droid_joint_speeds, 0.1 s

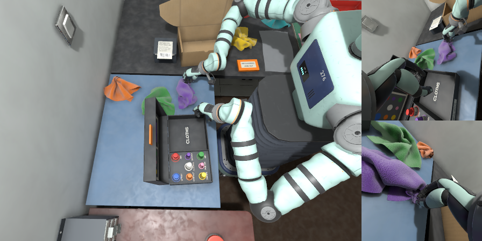R joints 48 54 -70 113 43 -90 118, 470 -197 14, 6 -1 -100, 98 -21 6, 0, tips 13 40 104, 18 53 105, 4 49 104. L joints 50 42 -41 126 77 -103 70, 430 70 173, 0 0 -100, -82 58 0, 30, tips 13 -18 104, 17 -60 105, 4 -60 106. Torso joints 265. Base. Camera 538 379 870, -2 -39 -92, -100 1 2

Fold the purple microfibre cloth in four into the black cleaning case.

[0.02, 0.03, 0.03, 0.08, 0.07, -0.09, 0.02, 1.00, 0.000, 0.000, 0.000, 0.000, 0.000, 0.000, 0.000, 0.000, 0.000, 0.00, 0.00, 0.00, 0.01, 0.00, 0.00, 0.01, 0.64, 0.000, 0.000, 0.000, 0.000, 0.000, 0.000, 0.000, 0.000, 0.000, 0.000, 0.000, 0.000, 0.00]
